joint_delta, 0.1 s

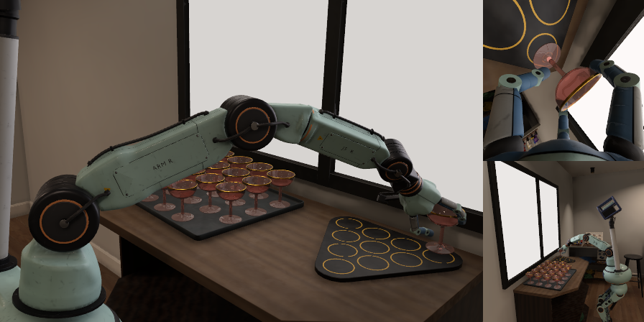R joints 28 53 52 28 25 -31, 741 -362 114, 68 -19 -71, 68 -20 71, 79, tips 0 -32 147, 47 26 148, -48 27 148. Torso joints 254. Base. Camera -383 -818 581, 67 69 -28, 72 -70 2

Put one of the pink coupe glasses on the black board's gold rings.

R499507492499499502485t500500500i494499500m506499500 B500500500
